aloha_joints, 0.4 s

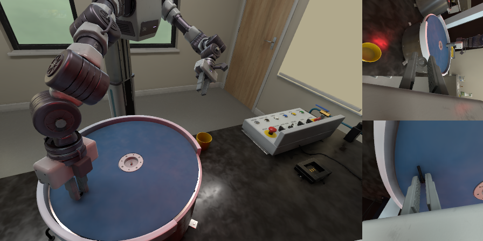R joints 80 60 -131 15 -58 41 62, 378 -773 192, 5 -12 -99, 1 99 -12, 14. L joints 56 -1 -59 77 -48 -14 -79, 526 -276 291, 13 -87 -48, -59 -45 67, 23. Torso joints 867. Camera 661 -908 610, -25 77 -59, 92 37 9
[0.975, -0.015, -1.036, 1.342, -0.831, -0.246, -1.378, 0.22, 1.392, 1.056, -2.281, 0.259, -1.010, 0.713, 1.089, 0.13, 0.867]

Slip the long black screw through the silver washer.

[0.977, -0.017, -1.037, 1.338, -0.830, -0.246, -1.379, 0.13, 1.380, 1.055, -2.291, 0.262, -0.986, 0.725, 1.112, 0.13, 0.867]
